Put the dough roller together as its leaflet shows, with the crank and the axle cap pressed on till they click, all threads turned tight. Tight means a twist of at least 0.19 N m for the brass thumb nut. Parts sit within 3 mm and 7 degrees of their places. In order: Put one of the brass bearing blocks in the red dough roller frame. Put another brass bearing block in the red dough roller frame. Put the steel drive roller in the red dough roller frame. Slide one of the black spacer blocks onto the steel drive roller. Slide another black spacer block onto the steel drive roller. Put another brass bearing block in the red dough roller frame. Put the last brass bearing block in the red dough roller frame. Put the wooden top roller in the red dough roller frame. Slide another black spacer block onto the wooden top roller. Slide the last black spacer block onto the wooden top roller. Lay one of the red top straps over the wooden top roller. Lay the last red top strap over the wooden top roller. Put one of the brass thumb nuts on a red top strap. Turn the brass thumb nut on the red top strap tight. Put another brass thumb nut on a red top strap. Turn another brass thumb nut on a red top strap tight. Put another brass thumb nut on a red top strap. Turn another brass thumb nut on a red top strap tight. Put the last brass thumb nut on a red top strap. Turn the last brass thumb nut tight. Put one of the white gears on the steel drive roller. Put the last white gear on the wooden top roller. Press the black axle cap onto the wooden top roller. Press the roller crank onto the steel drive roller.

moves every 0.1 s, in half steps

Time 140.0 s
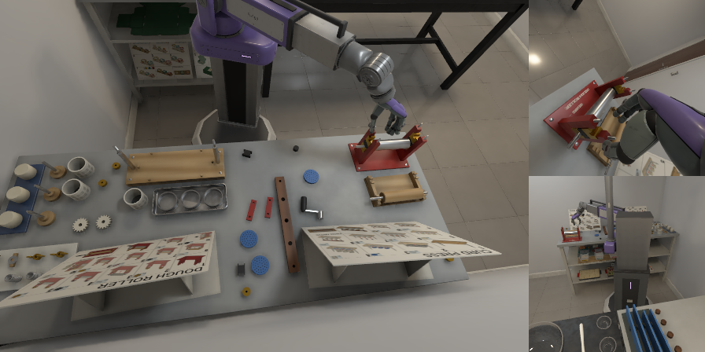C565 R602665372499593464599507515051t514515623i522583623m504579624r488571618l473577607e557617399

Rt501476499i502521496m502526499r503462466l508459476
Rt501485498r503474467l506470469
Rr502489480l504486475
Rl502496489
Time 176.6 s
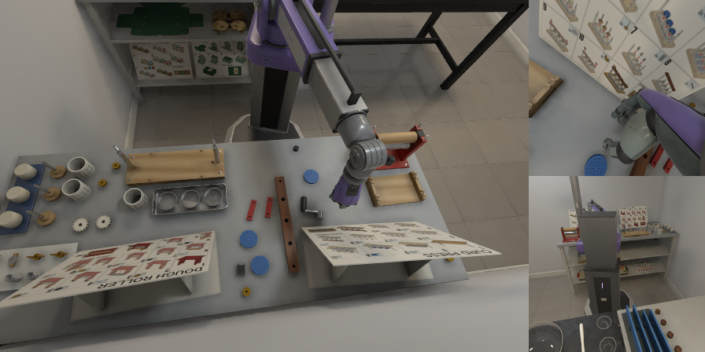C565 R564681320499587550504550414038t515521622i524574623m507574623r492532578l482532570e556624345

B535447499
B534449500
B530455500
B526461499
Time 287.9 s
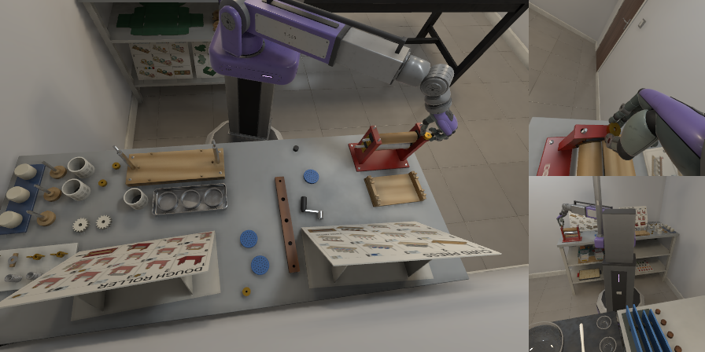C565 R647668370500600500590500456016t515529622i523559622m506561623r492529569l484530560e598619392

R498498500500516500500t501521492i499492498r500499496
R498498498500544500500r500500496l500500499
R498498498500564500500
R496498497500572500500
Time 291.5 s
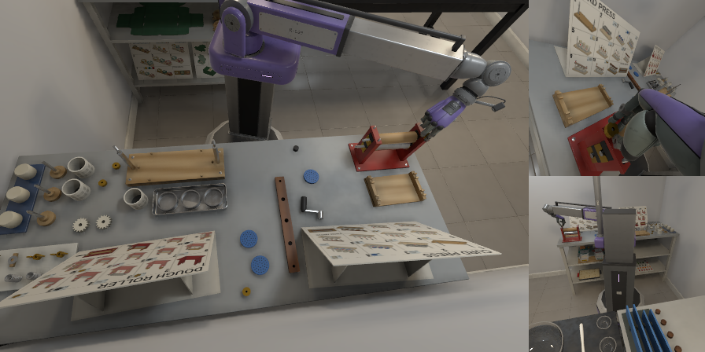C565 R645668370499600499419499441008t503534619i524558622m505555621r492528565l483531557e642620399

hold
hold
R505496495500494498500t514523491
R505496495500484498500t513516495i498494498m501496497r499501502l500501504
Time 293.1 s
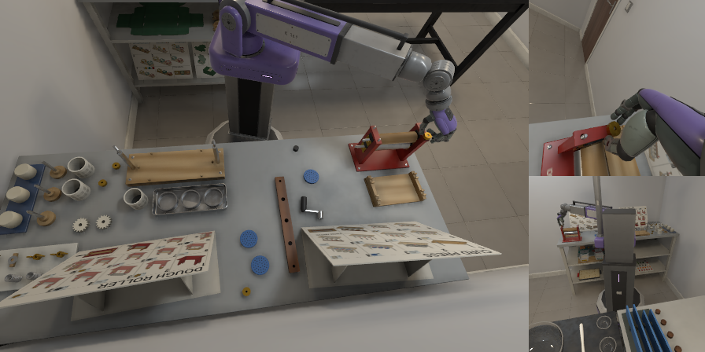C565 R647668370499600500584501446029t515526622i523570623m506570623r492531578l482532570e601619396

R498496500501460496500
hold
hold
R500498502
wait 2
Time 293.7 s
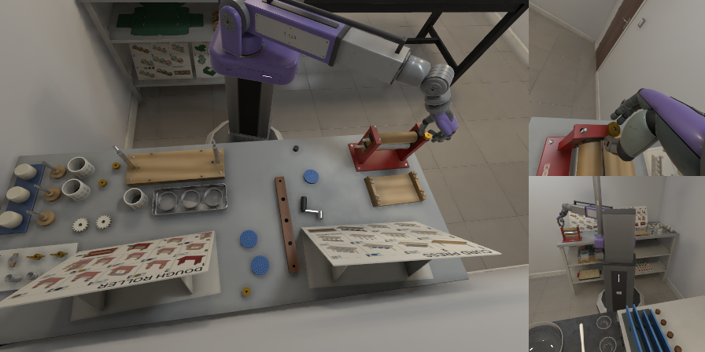C565 R647668370500600500590500456029t515526622i523570623m506570623r492531578l482532570e598619392

Rt500502500i500498500m500498500
Rt500505500i500495500m500495500
Rt500505500i500495500m500495500
Rt500501500i500495500m500495500
Ri500495500m500495500
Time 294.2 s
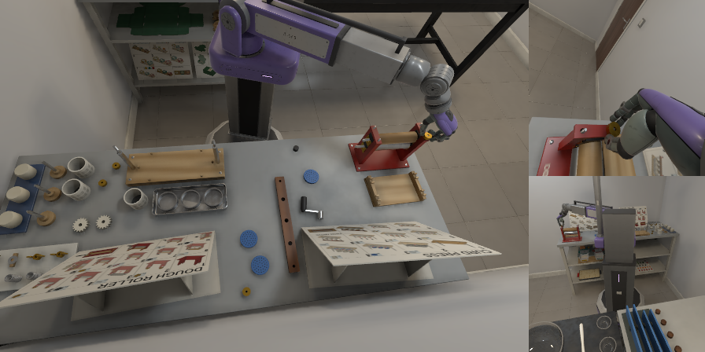C565 R647668370500600500590500456022t515528623i523564623m506564623r492531578l482532570e598619392

Rt500500499i500495499m500494500
Ri500495499m500500499
Rt500503499i500501500m500498499
Rt501514496i499497499m499493497r500499498l501500499
Rt502522493i499491498m499488496r500499496l501499496
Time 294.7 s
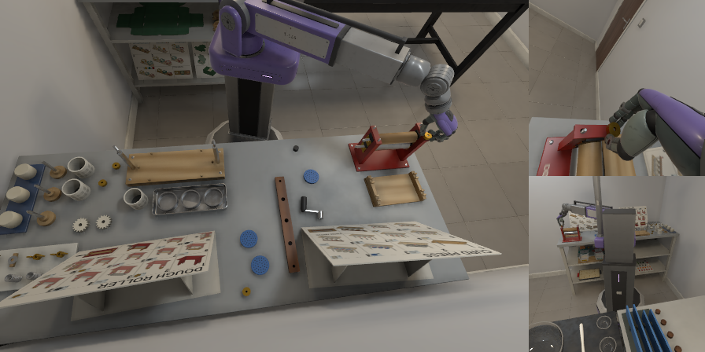C565 R647668370500600500590500456018t515529622i523561622m506562623r492531577l482532569e598619392

Rt502522492i499490497m499487495l502499496
Rr500499496l502499496
Rr500499496l502500496
Ri498492498r500499496l501499496
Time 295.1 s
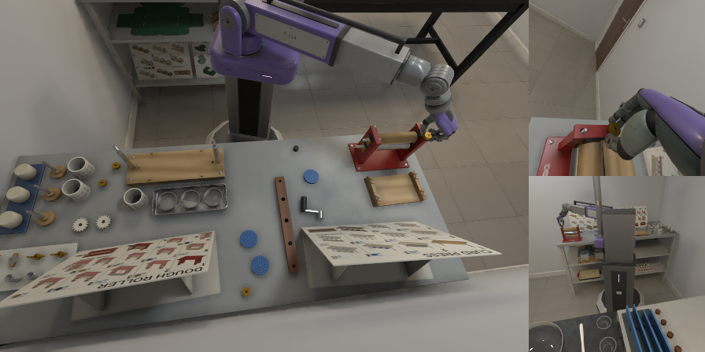C565 R647668370500600500590500456016t515529622i524560622m506562623r492530573l484531563e598619392

Rr500499496l501499496
Rr500499496l500499496
R498498500500514500500r500499496
R498498500500542500500r500499496l500501498
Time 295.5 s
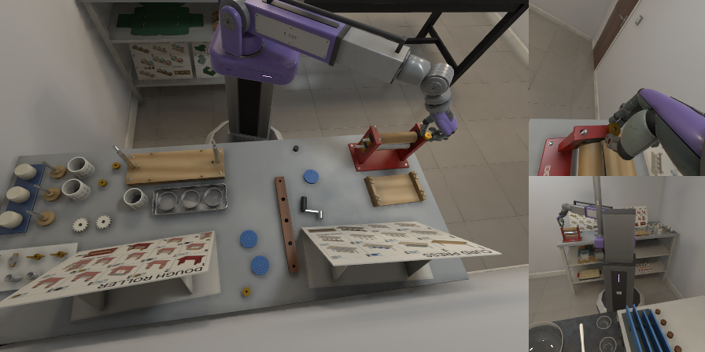C565 R647668370500600500586500450017t514530622i524560622m506562623r492528568l483530559e599619393

R498498500500564500500r500500496
R498498500500572500500
R496498497500574500500t507524491i498490497m500485493r500500497l500501499
R497498495498574500500t510526489i498489496m499483492r500500497
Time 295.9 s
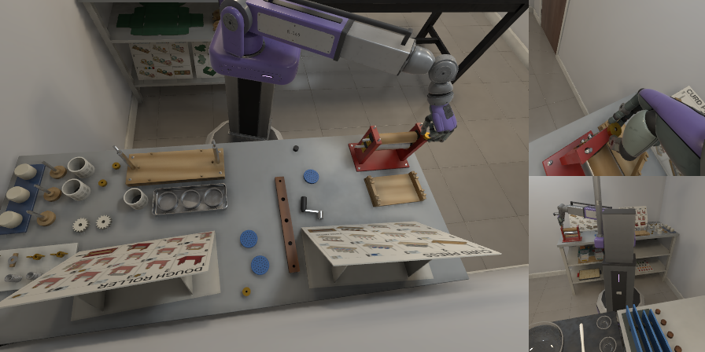C565 R647668370501600500551500414015t508531621i524559622m507562623r492528565l483531557e605619402

R494498497498558500500t513528488i497488496m499482491
R498498500500530500500i497487496
Rt515528488
R498498500500502502500t516528488
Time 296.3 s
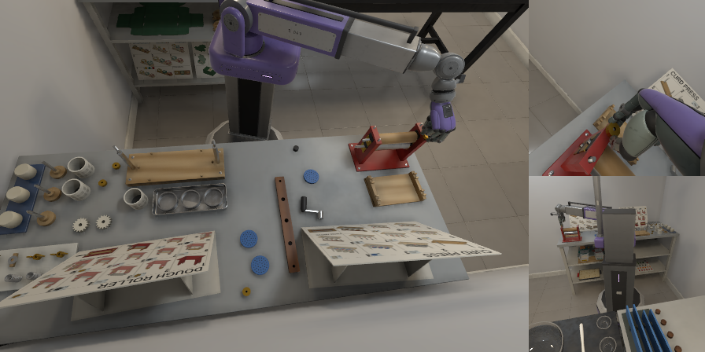C565 R647668369501600500533500406014t507531621i524559622m509561623r492528564l483531556e610619405

Rt517529487
hold
R498498502500506500500t518529487
R498498502500530500500
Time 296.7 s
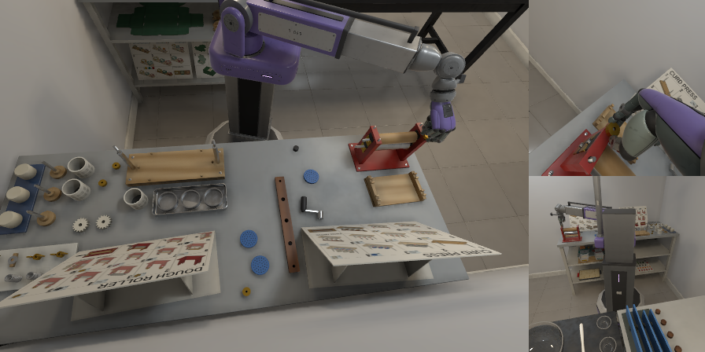C565 R646668369500600499530499405014t508531621i524559622m509561623r492528564l483531556e611619405

R498498500500556500500t519529486i497486495m496482491
R498498500500572500500
R498498502500572500500t522530486
R500498502500546500500
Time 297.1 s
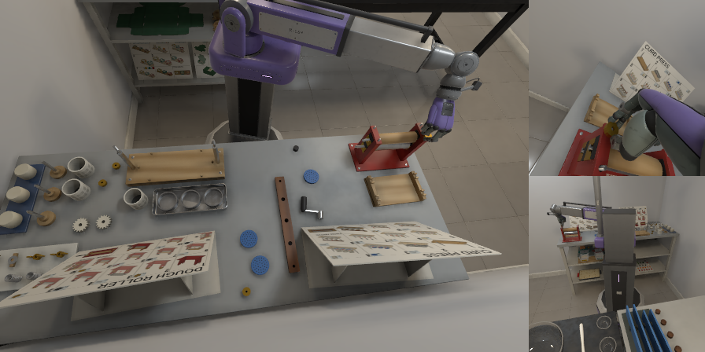C565 R645668369500600499485499401011t507532621i525559622m509557621r492528564l483531556e621619407

R506498503500520500500t511527488i496488496m496488494
hold
R506496501
hold
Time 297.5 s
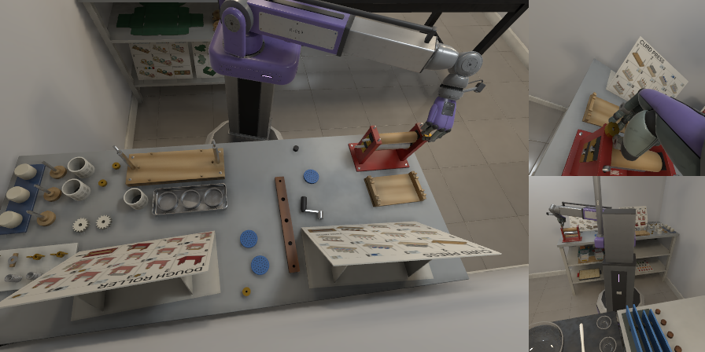C565 R646668369500600499481499402009t504534619i524559622m505557621r492528564l483531556e624620407

R502496500500516498500
R502496502500542498500
R502496502502564500500
R502496500502572500500
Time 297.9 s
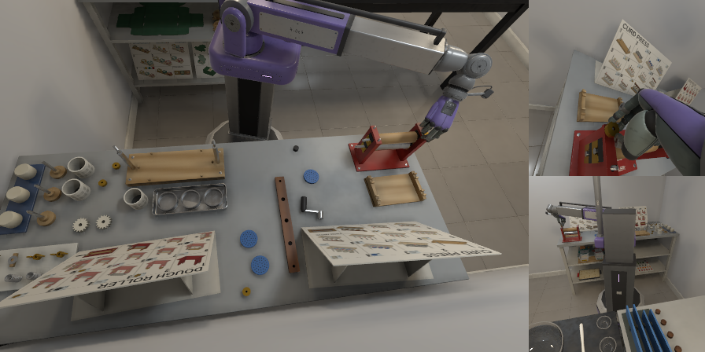C565 R646668369500600500451500413005t502538618i524559622m505556621r492528564l483531556e630620405

R504496499500558500500t515523490i497485495m500488494
R502494498500532500500
R502494500
hold
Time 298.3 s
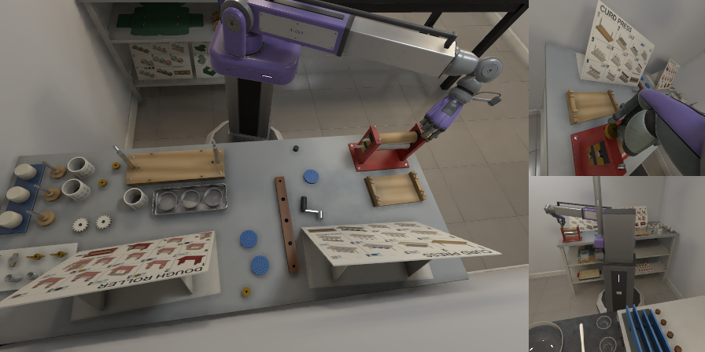C565 R645668369500600499434499424000t503550613i525557622m504555621r492528564l483531556e637619402

Rt514510497m501489495
R504498503502502500500t514511497i496485495m501486494
R504500503500514500500
R504500503500526498500t515512496i496484494m503483493
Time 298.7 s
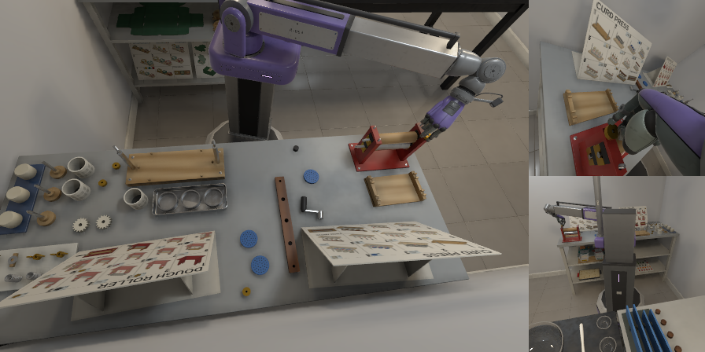C565 R645668369500600499430499429000t502551614i525555621m501556623r492528564l483531556e638619401

R504500503500532498500t515513495
R504500503500532500500t515513495i495485494m504481491
R504502503500520500500t515514495i494485494m503479491
hold
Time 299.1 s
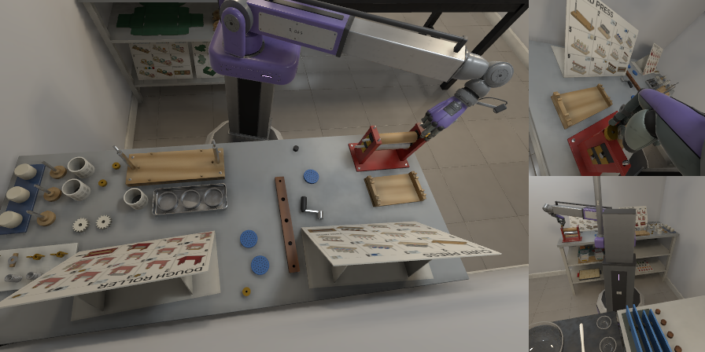C565 R645668369500600499418499442000t503552615i521556621m505556625r492528564l483531556e642619398

hold
Rt515514493i499483493m499479489
hold
R506502503500496498500t514511495i502484494m499482490l500500502
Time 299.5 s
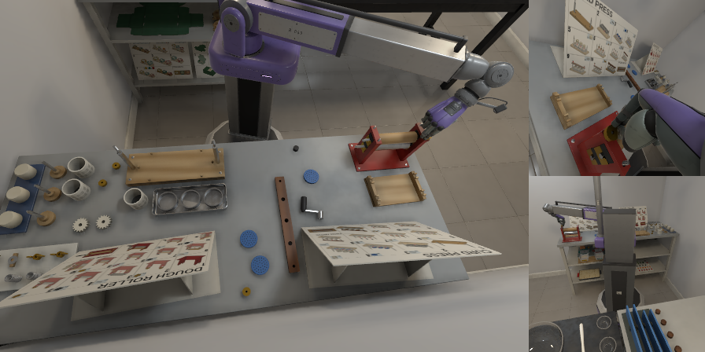C565 R645668369499600499418499442000t502551615i517556621m506556625r492528564l483531556e642619397

R507502505500490498500t512498501i505493498m500496495r499501505l501500506
R508502503500476498500t510481505i504508501m501512499r499501506l500500508
R508502501500456498500t509474507i501512502m501512499r499502511l500500507
R508502501500432498500t510470508i500514501m500510499
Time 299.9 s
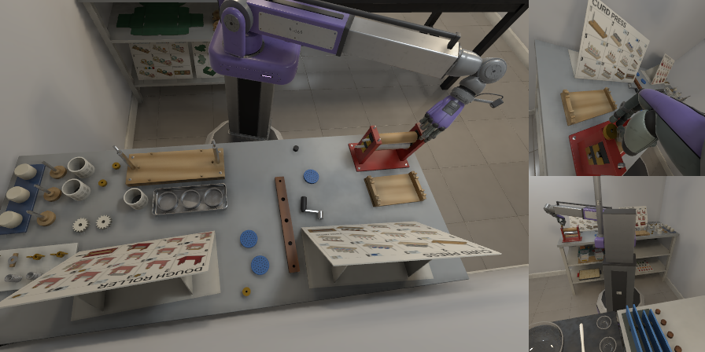C565 R645668369500600500429500429000t504549614i523563622m506565624r491530572l483531563e639619401

R510502501500410498500t513467509i500508501r500502506l500500502
R510506503500396500500t516468508i500502500l499501506
R508508503500390500500t516469507
R505512505500388498500t520472505
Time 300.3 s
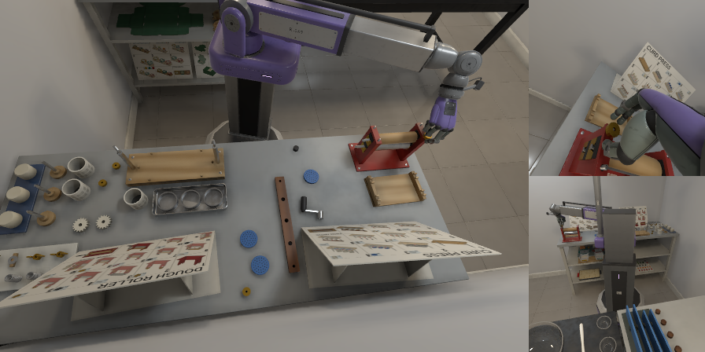C565 R647668369499600501501501400040t518515623i524570623m506570623r491532578l482532570e623619406

R498502502499388496500t504499501
R494498503499390496500t498508500
R495498503498388498500t494513500
R498498500498400498500t495511499
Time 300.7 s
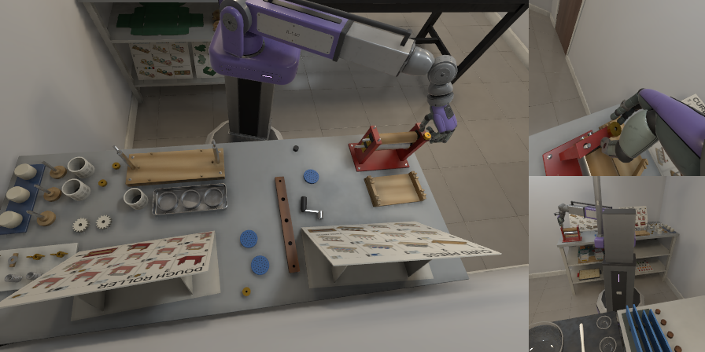C565 R647668370498600500571501430033t518522623i524570623m506570623r491532579l482532570e604619400

R496498497501418496500t495508499
R496498499501446496500t497503499
R496496499501474496500t499500500
hold
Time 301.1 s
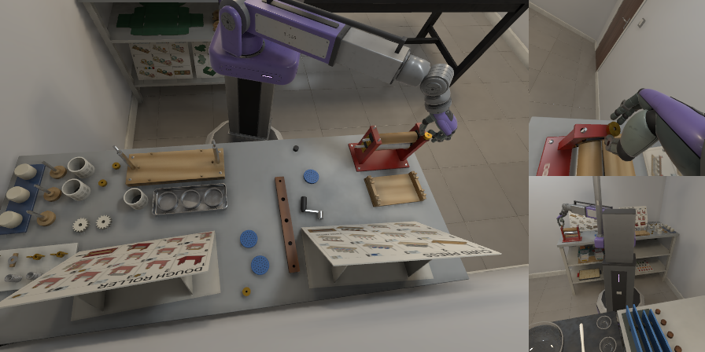C565 R647668370500600499590500456028t515527622i524570623m506570623r491532579l482532570e598619392

R498498500t500499500
hold
R498498500500500500500t500502500i500497500m500499500
Rt500505500i500494500m500495500
R498500502i500494500
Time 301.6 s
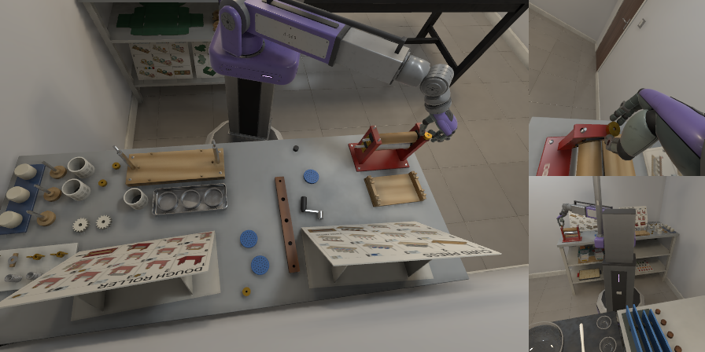C565 R647668370500600500590500456023t515528622i524565623m506567623r491532579l482532570e598619392

Rt500499500i500493499m500495500
R500498500t500499500i500494499m500495500
Ri500498500m500495500
R498498500t500501500i500501500m500499500
Rt501512496i499497499m500497498r500499498l501500499
Rt502521493i498492498m500492496r500499496l501499496
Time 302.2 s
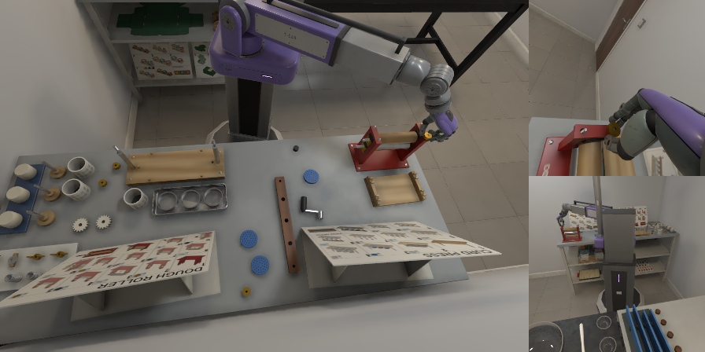C565 R647668370500600500590500456018t515529622i524561622m506563623r491531578l482532569e598619392

Rm500491496l502499496
Rt502520493i499491498m499490496r500499496l502499496
Rt502520492i499490497r500499496l502500496
Rt502521492m499489495r500499496l501499496
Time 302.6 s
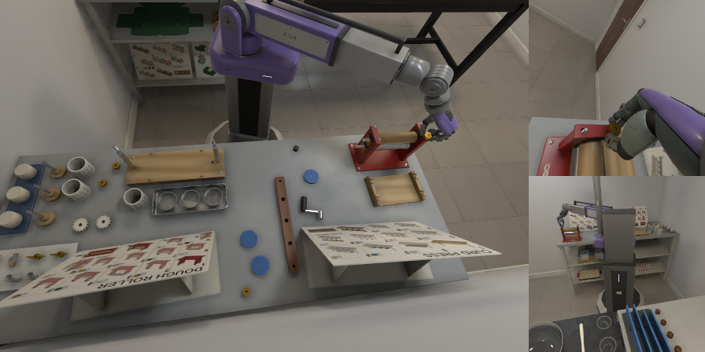C565 R647668370500600500590500456016t515530622i524560622m506562623r492530573l484531563e598620392

Rr500499496l501499496
Rt502522491r500499496l500500497
Rt502523491i498490497r500499496l500500498
R498498500500516500500m500489495r500499496l500500498
R498498498500544500500t502526489i497488497m500487494r500499496
